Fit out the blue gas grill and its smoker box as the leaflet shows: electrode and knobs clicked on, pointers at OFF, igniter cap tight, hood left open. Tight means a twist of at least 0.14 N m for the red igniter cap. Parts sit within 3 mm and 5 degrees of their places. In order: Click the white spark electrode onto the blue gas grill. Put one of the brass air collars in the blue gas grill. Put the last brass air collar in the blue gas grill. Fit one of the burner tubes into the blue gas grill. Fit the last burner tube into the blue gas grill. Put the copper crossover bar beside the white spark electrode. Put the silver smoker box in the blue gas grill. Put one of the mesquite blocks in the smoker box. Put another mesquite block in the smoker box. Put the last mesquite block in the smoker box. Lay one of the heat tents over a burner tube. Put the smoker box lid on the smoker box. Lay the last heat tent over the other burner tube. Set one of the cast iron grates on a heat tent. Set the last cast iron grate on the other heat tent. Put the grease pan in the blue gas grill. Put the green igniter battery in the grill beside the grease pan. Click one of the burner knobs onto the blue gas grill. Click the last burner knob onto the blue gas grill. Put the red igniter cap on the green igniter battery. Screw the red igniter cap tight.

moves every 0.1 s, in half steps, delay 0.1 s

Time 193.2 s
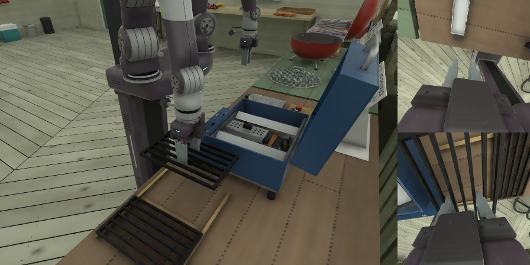C534 R493610381499600500447500415054e478491402 L558599549500600500448500415028e526482534

R572438554
R576448559
R578458561
R580466563
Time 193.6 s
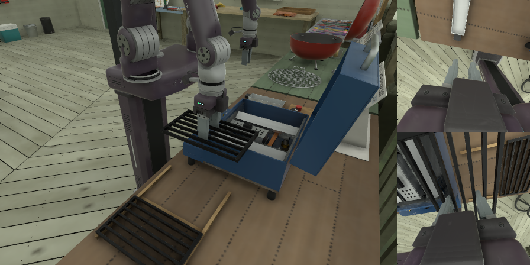C534 R509598393498600500447499415054e481483416 L558599549500600500448500415028e526482534

R582474567
R582480569
R582486571
R582492571
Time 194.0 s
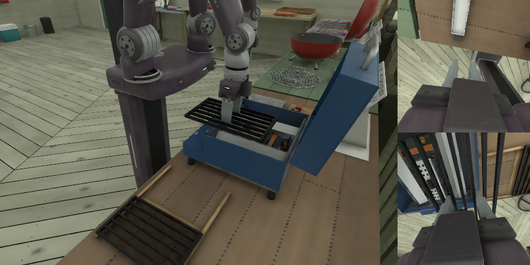C534 R526594407499600500447499415054e487483425 L558599549500600500448500415028e526482534

R582496569
R582498569
R584500569
R582502567
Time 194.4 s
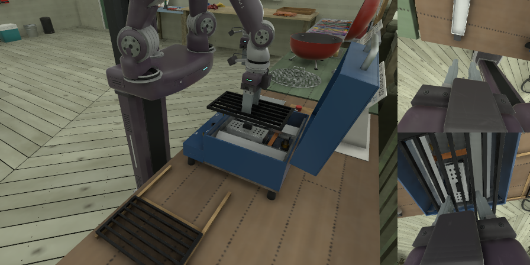C534 R544595422499600500447499415054e497487432 L558599549500600500448500415028e526482534

R578508563
R570514556500498496500
R547524538
R523530517
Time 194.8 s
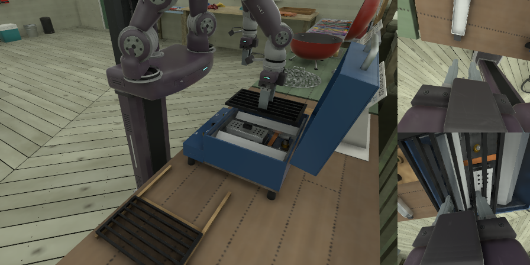C534 R559599435499600500448499415054e508495438 L559599549500600500448500415028e526482534

R508526504500500498500
R502516502
R500504502
hold
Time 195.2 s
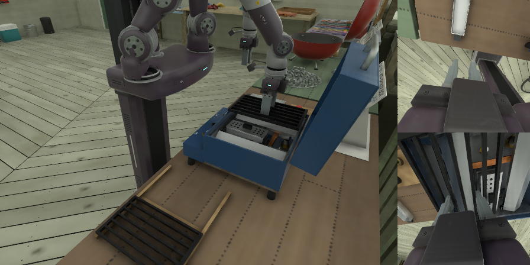C534 R561606436500600500448500415054e512500439 L558599549500600500448500415028e526482534

hold
hold
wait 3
R496492498
hold
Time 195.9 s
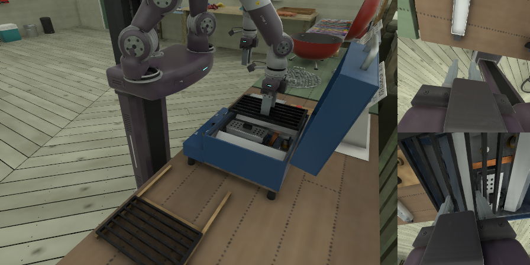C534 R562606436500600500448500415054e512500439 L558599549500600500448500415028e526482534

hold
hold
R498490496496500498500
R498488492492500496500
R498488490490500496500
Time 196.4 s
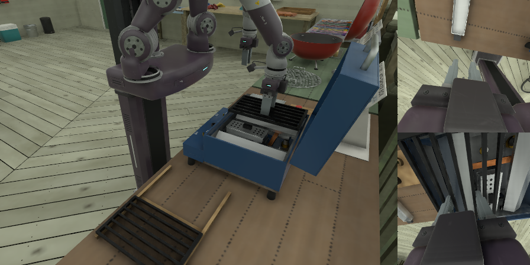C534 R562606436500600499448499415054e512500439 L558599549500600500448500415028e526482534

R498490490492502498500
R500496494494500498500
R498500498
R496502500500500500500
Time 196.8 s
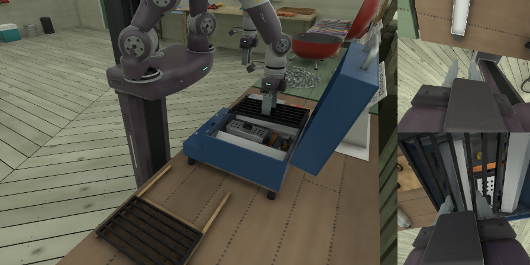C534 R562605434503600493447495415054e512499440 L558599549500600500448500415028e526482534

R496502500
R492500504
R486496506
R488494506502500502500
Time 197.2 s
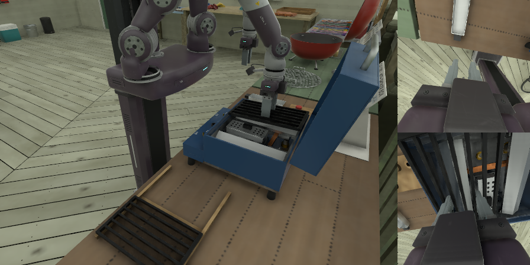C534 R562607434503600493447495415054e512500440 L559599549500600500448500415028e526482534

R494496502504500504500
R496502500504500506500
R498502500504500506500
R502498504502500504500
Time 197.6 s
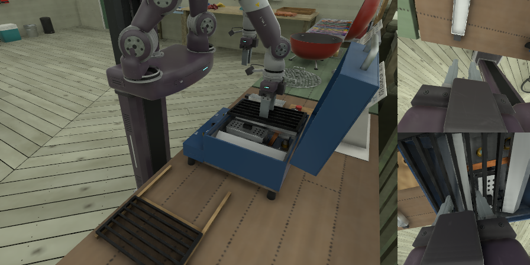C534 R561608435500600495447495415054e513501440 L559599549500600500448500415028e526482534

R508494506
R506494506502500498500
R502496502504500496500
R500496500506500494500
